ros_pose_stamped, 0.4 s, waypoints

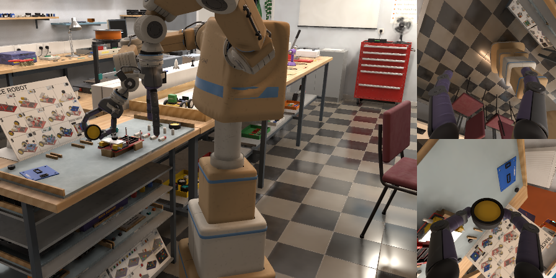R 479 -157 138, 60 -6 -80, 80 12 59, 52, tips 0 -33 145, 0 35 146. L 305 312 299, 0 0 -100, 0 -100 0, 126, tips 0 75 146, 0 -74 147. Base. Camera 407 1311 588, -23 -92 -32, -97 24 2
right_pose: {position: {x: 0.4785, y: -0.1569, z: 0.1384}, orientation: {x: 0.637, y: 0.701, z: 0.189, w: 0.258}}
right_gripper: {position: 0.0517}
right_thumb: {thumb_x: 0.0000, thumb_y: -0.0331, thumb_z: 0.1454}
right_index: {index_x: 0.0000, index_y: 0.0351, index_z: 0.1459}
left_pose: {position: {x: 0.3048, y: 0.3122, z: 0.2992}, orientation: {x: -1.000, y: 0.000, z: 0.001, w: 0.001}}
left_gripper: {position: 0.1261}
left_thumb: {thumb_x: 0.0000, thumb_y: 0.0746, thumb_z: 0.1460}
left_index: {index_x: 0.0000, index_y: -0.0740, index_z: 0.1466}
base: {forward: 0.0000, left: 0.0000, turn_left: 0.000}

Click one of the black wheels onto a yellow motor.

right_pose: {position: {x: 0.4388, y: -0.1703, z: 0.1354}, orientation: {x: 0.467, y: 0.847, z: 0.015, w: 0.253}}
right_gripper: {position: 0.0372}
right_thumb: {thumb_x: 0.0000, thumb_y: 0.0029, thumb_z: 0.1305}
right_index: {index_x: 0.0000, index_y: -0.0167, index_z: 0.1208}
left_pose: {position: {x: 0.3044, y: 0.3125, z: 0.2989}, orientation: {x: -1.000, y: 0.000, z: 0.002, w: 0.000}}
base: {forward: 0.0000, left: -0.0001, turn_left: 0.000}
